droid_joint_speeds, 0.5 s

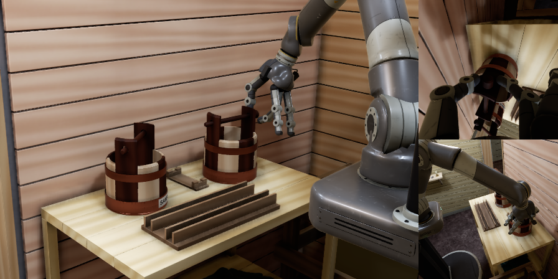R joints 43 35 10 90 8 55 120, 647 -292 182, 36 21 -91, -93 12 -35, 35, tips 0 -30 175, 30 124 157, 0 28 178, -30 124 157. Torso joints 805. Base. Camera -373 1008 630, 65 -69 -31, -73 -69 2

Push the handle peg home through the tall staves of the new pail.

[0.00, -0.11, -0.04, -0.09, -0.08, 0.24, -0.03, 0.71, 0.000, -0.010, 0.000, 0.000, 0.000, 0.000, 0.000, 0.008, 0.000, 0.000, 0.002, -0.003, 0.000, 0.000, 0.000, 0.000]
